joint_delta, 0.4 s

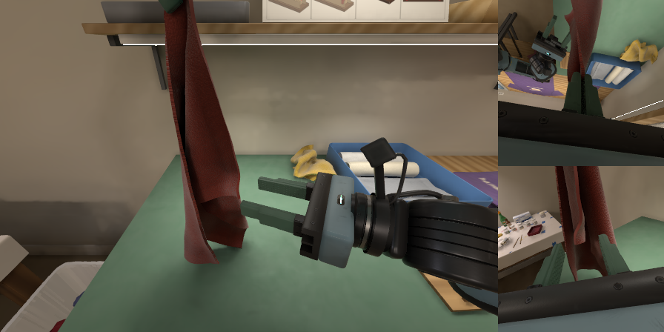R joints 100 49 -59 140 46 -33 40, 439 -14 246, 43 90 -9, 90 -43 0, 50. L joints 163 22 -81 58 135 -103 145, 501 85 476, 0 -53 -85, 100 -3 2, 3. Torso joints 310. Base. Head 0 33. Camera 233 0 431, 84 0 -54, 0 -100 0

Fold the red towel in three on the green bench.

R495451502483461462518497 L500500500500500500501502
